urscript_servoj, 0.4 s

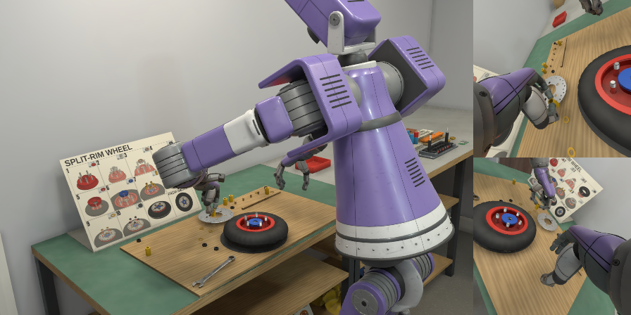R joints 59 70 -79 131 32 -48 46, 355 -176 123, 0 0 -100, 87 49 0, 59, tips 15 10 124, 21 84 125, 4 84 125, -13 84 121. L joints 74 34 -88 83 73 -36 -10, 500 50 67, 1 0 -100, -53 85 0, 3, tips 17 -33 106, 19 -58 108, 6 -44 66, -10 -41 57. Torso joints 516. Base. Camera -591 967 709, 69 -65 -31, -70 -71 -5
servoj([1.0237, 1.2189, -1.3801, 2.2795, 0.5498, -0.8372, 0.8095]) # right
rq_move(99) # right
set_thumb([0.015, 0.010, 0.124]) # right
set_index([0.021, 0.084, 0.125]) # right
set_middle([0.004, 0.084, 0.125]) # right
set_ring([-0.013, 0.084, 0.121]) # right
servoj([1.2933, 0.5922, -1.5408, 1.4419, 1.2736, -0.6302, -0.1716]) # left
rq_move(248) # left
set_thumb([0.017, -0.033, 0.106]) # left
set_index([0.019, -0.058, 0.108]) # left
set_middle([0.006, -0.044, 0.066]) # left
set_ring([-0.010, -0.041, 0.057]) # left
set_torso([0.516])
set_base([0.000, 0.000, 0.0000])

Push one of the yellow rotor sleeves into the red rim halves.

servoj([1.0243, 1.2189, -1.3798, 2.2800, 0.5498, -0.8385, 0.8095]) # right
rq_move(100) # right
set_index([0.022, 0.084, 0.125]) # right
set_ring([-0.012, 0.083, 0.121]) # right
servoj([1.3111, 0.6742, -1.5989, 1.7454, 1.2298, -0.6823, -0.1687]) # left
rq_move(255) # left
set_thumb([0.018, -0.039, 0.103]) # left
set_index([0.020, -0.050, 0.104]) # left
set_middle([0.006, -0.044, 0.063]) # left
set_ring([-0.010, -0.043, 0.056]) # left
set_base([0.000, 0.000, -0.0001])
